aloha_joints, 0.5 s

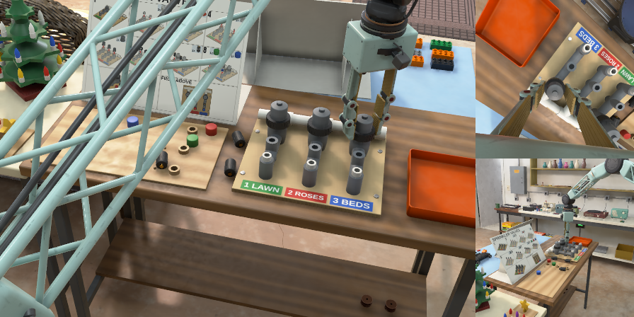R joints 46 60 69 0 51 129, 707 -707 892, 0 0 -100, -9 100 0, 53. Torso joints 177. Base. Camera -273 -190 1662, 75 -18 -63, -21 -98 3
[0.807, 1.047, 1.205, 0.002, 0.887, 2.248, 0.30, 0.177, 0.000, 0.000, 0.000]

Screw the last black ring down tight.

[0.807, 1.049, 1.203, -0.001, 0.888, 2.914, 0.27, 0.177, 0.000, 0.000, 0.000]
